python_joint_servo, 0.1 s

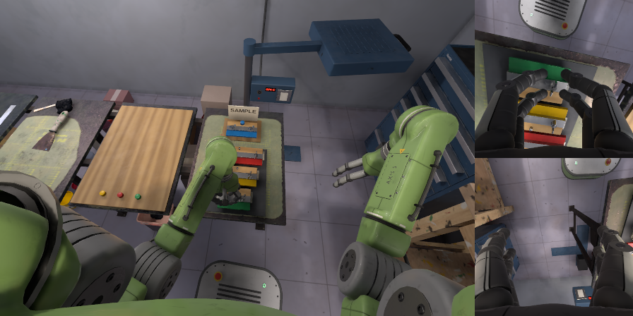R joints 18 -31 96 51 112 157 4, 433 -311 204, 0 0 -100, 0 100 0, 126, tips 18 -74 147, 18 74 147, -18 74 147, -18 -74 147. L joints -16 -39 74 68 56 -138 -6, 366 100 70, -10 -2 -99, -25 97 0, 19, tips 18 17 146, 18 -17 146, -18 -17 147, -18 17 147. Torso joints 751. Base. Camera 100 11 783, 52 9 -85, 17 -99 0
right.servo_j([0.310, -0.547, 1.679, 0.892, 1.959, 2.737, 0.079])
right.gripper.move(0.126)
right.move_thumb(0.018, -0.074, 0.147)
right.move_index(0.018, 0.074, 0.147)
right.move_middle(-0.018, 0.074, 0.147)
right.move_ring(-0.018, -0.074, 0.147)
left.servo_j([-0.286, -0.683, 1.283, 1.193, 0.975, -2.415, -0.097])
left.gripper.move(0.019)
left.move_thumb(0.018, 0.017, 0.146)
left.move_index(0.018, -0.017, 0.146)
left.move_middle(-0.018, -0.017, 0.147)
left.move_ring(-0.018, 0.017, 0.147)
torso.move(0.751)
base.move(0.000, 0.000, 0.000)

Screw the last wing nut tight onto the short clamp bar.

right.servo_j([0.311, -0.548, 1.679, 0.893, 1.959, 2.737, 0.079])
left.servo_j([-0.278, -0.739, 1.360, 1.147, 0.923, -2.293, 0.313])
